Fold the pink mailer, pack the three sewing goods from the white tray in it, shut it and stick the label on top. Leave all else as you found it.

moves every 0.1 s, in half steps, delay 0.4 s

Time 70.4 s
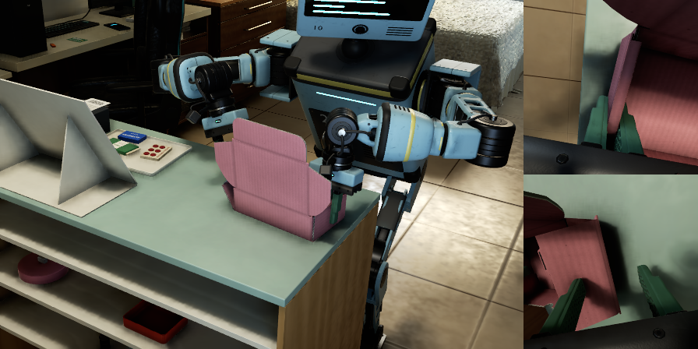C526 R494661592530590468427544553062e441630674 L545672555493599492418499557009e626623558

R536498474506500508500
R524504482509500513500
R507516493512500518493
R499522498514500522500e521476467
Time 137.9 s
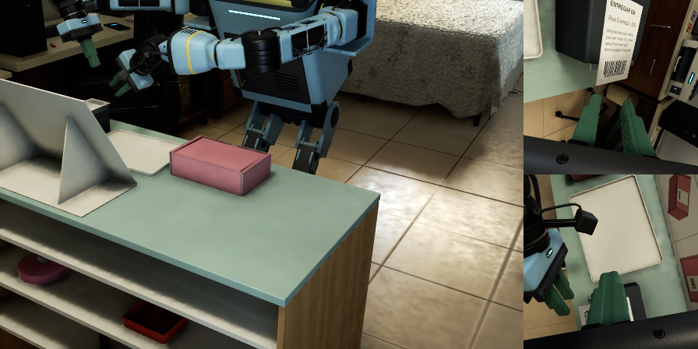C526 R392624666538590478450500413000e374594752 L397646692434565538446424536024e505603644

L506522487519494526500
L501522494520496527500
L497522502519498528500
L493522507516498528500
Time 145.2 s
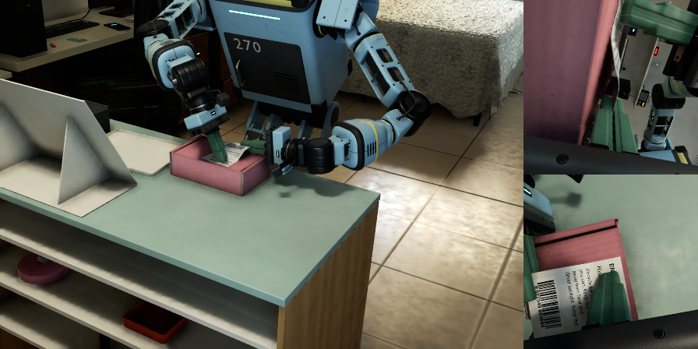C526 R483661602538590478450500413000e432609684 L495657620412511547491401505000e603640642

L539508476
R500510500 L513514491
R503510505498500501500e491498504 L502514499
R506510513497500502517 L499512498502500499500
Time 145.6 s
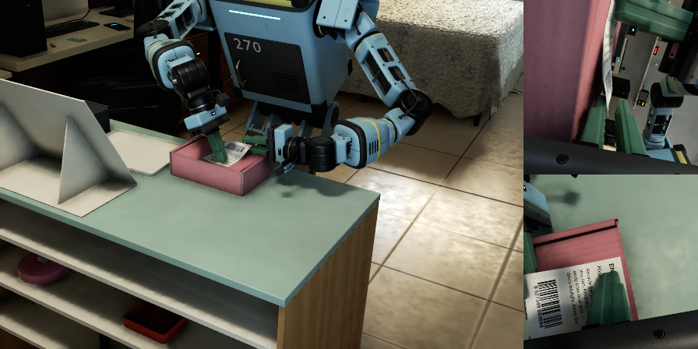C526 R483662602538590478450500413000e432609684 L496656620413511547491401505012e605639642

R511512519 L499510498
R513510523503500501534
R512512518
R510512515502500499524
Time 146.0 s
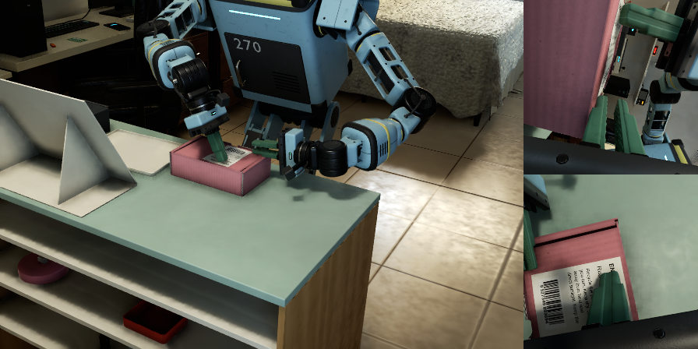C526 R483661602538590477450499413000e431608684 L502657617413510547491401505011e606638642

R511512517
R507512514501500502520
R509512518503500501500
R507512514502500499520
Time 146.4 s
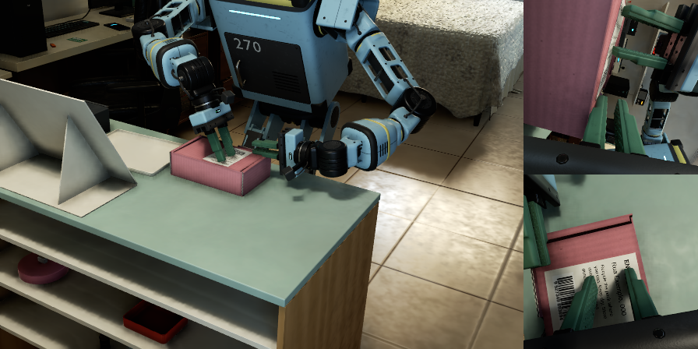C526 R485662606537590476450497413035e428608685 L502657617413510547491401505010e606638642

hold
R502510503
hold
hold
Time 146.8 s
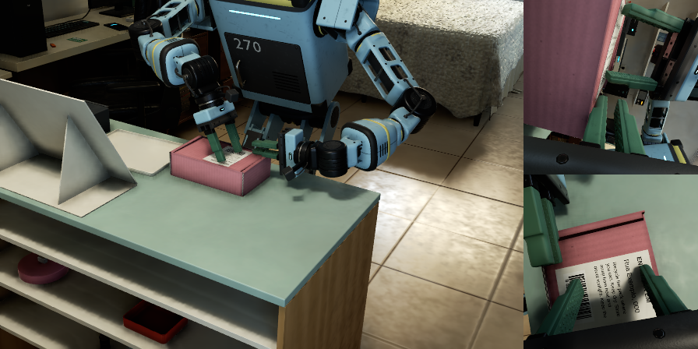C526 R487662609537590475450497414067e426609686 L502657617413510547491401505010e606638642

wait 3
R501490502 L500490500
R499466503 L503470498500500500520e512480492
R489436509 L520450487
R474426522e463458510 L537444480500500500536
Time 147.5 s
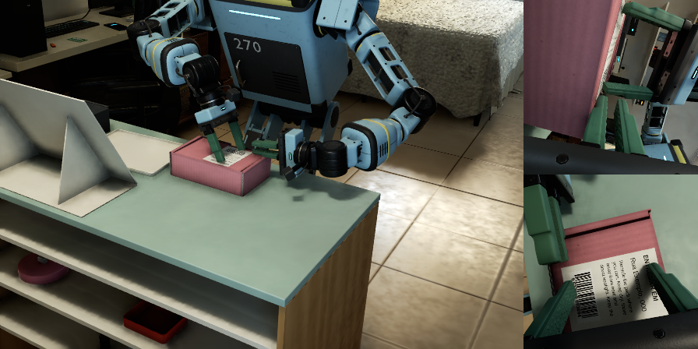C526 R488662611537590475450497414085e425609687 L502657617413510547491401505010e606638642

R453440541497500499500e437466528 L541452478
R434458556497500499505e417480545 L537464480500500500527
R425466564497500499500 L533470481e514488503
R425468564497498499500 L533470481500500500525e512496507
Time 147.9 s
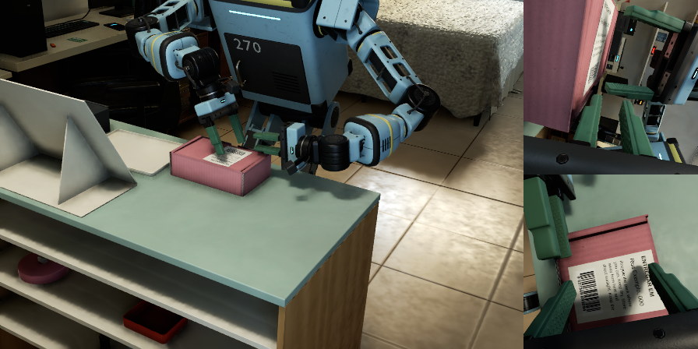C526 R488657611537590476450498413085e423606687 L503652616413510547491401504022e609635641

R425468564496498498500 L534472480e509492503
R430470561497500499500 L533474481
R456482539498500501500 L519482489
hold
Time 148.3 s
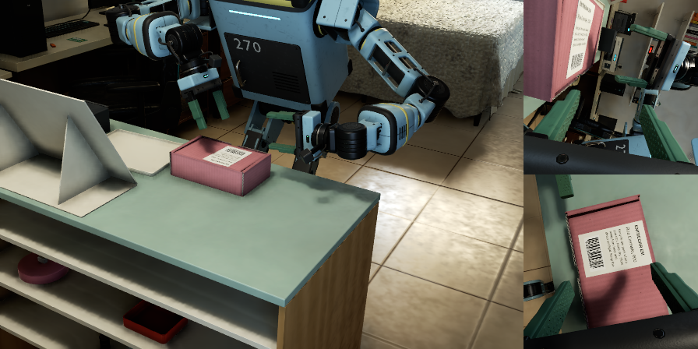C526 R474644622537589474450495414090e406600696 L512642611412510547491401505071e613629641

R500500500
R502500499
hold
hold
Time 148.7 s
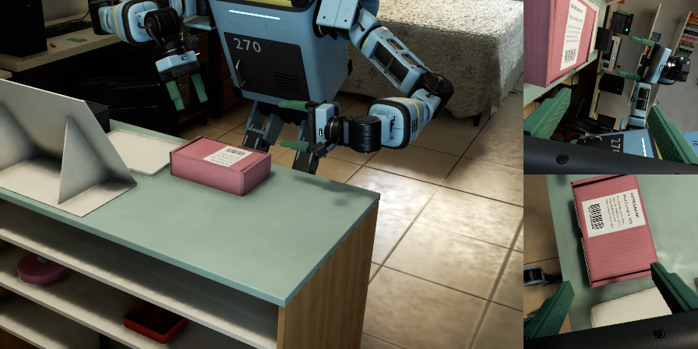C526 R461637634537588471450493414090e393598708 L519636608412510547491401505089e615627642

hold
L498500501
hold
R498500501
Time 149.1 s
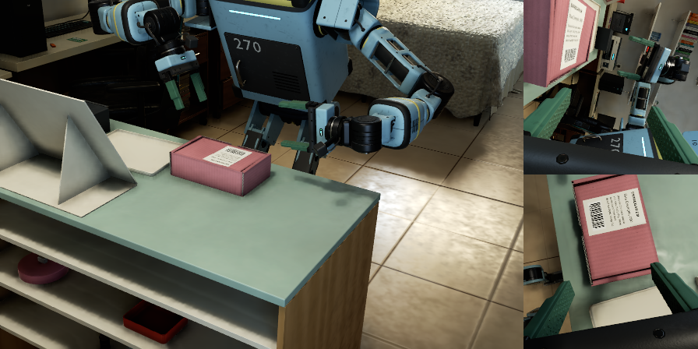C526 R461637634537588471450493413090e393598709 L519636608412510547491401505089e615627642

hold
hold
hold
hold
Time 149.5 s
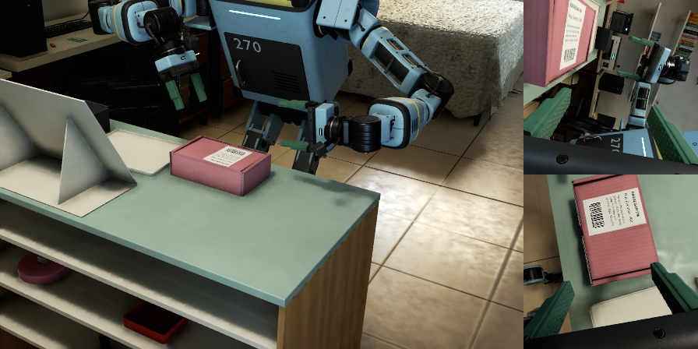C526 R461637634537588472450493413090e393598708 L519636608412510547491401505089e615627642

hold
hold
hold
hold
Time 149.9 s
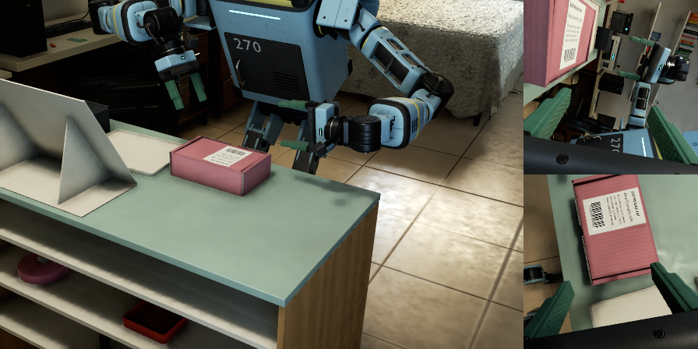C526 R461637635537588472450493413090e393598709 L519636608412510547491401505089e615627642

hold
hold
hold
hold
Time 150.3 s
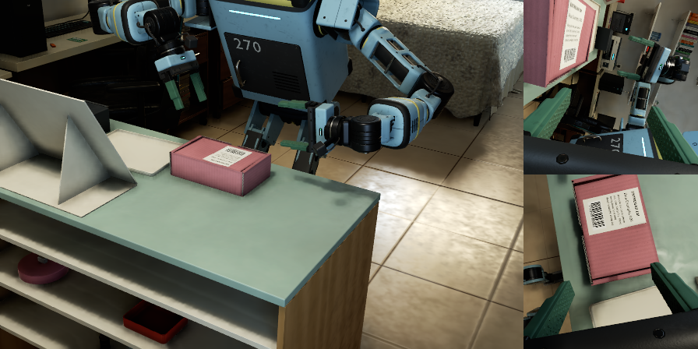C526 R461637635537588472450493413090e393598709 L519636608412510547491401505089e615627642

done
